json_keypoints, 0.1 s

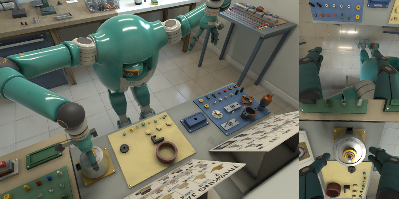R 487 -347 97, 0 0 -100, -100 -8 0, 95, tips 0 -57 146, 12 56 147, -12 56 146. L 259 314 274, 0 0 -100, 0 -100 0, 126, tips 0 75 145, 12 -74 147, -12 -74 147. Base. Camera 849 -295 709, -61 32 -72, 46 89 1
{"right": {"points": [487.2, -346.9, 217.2, 544.5, -342.7, 97.1, 429.7, -352.1, 97.3], "thumb": [0.0, -56.5, 145.5], "index": [11.5, 55.8, 146.6], "middle": [-11.5, 55.7, 146.5]}, "left": {"points": [259.2, 313.6, 394.3, 258.8, 240.7, 274.2, 258.6, 386.8, 274.3], "thumb": [0.0, 75.1, 145.4], "index": [11.5, -74.0, 146.6], "middle": [-11.5, -74.0, 146.6]}, "base": [0.0, 0.0, 0.000]}

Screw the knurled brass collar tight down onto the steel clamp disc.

{"right": {"points": [488.0, -347.3, 225.2, 532.0, -338.1, 104.8, 442.1, -356.6, 105.6], "thumb": [0.0, -44.4, 144.5], "index": [11.5, 44.4, 146.6], "middle": [-11.5, 43.7, 145.5]}, "left": {"points": [259.1, 313.7, 394.2, 258.7, 240.7, 274.2, 258.5, 386.8, 274.3]}}
